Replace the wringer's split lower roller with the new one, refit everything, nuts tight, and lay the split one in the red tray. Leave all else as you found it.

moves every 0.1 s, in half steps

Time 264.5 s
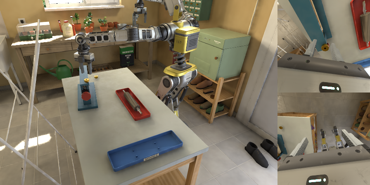C531 R504580693500600500577500564110e574537705 L417624521500600499596500473046e489566527

L488494601502444499500
L489500606502436499500
L491504605500430500500
L491506602500426500500
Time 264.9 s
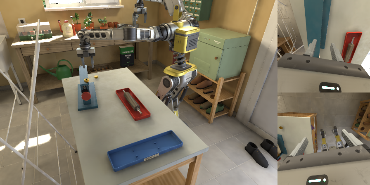C531 R504580693500600500577500564110e574537705 L414624544500600499598500522046e486565529

L490510600501424502500
L489514599500424500500
L489516596502426499500
L491520595502426499500
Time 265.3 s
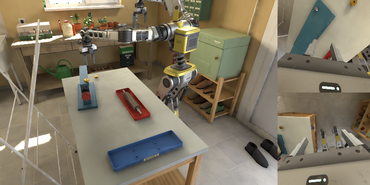C531 R504580693500600500577500564110e574537705 L412627566500600500570500571046e478570534

L492524596501424502500
L490530597501426502500
L489536599500428500500
L489542596500432500500
